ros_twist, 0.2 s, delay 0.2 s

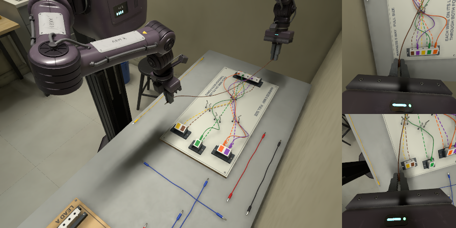R 368 -72 179, 4 16 -99, 97 -23 0, 6. L 612 433 180, 18 -22 -96, -96 19 -23, 6. Base. Camera 735 -578 772, -39 55 -74, 82 57 -1

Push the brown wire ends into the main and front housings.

right_twist: {linear: {x: 0.004, y: 0.000, z: -0.154}, angular: {x: 0.00, y: 0.00, z: 0.00}}
right_gripper: {position: 0.000}
left_twist: {linear: {x: 0.000, y: -0.001, z: -0.158}, angular: {x: 0.00, y: 0.00, z: 0.00}}
left_gripper: {position: 0.000}
cmd_vel: {linear: {x: 0.000, y: 0.000}, angular: {z: 0.00}}
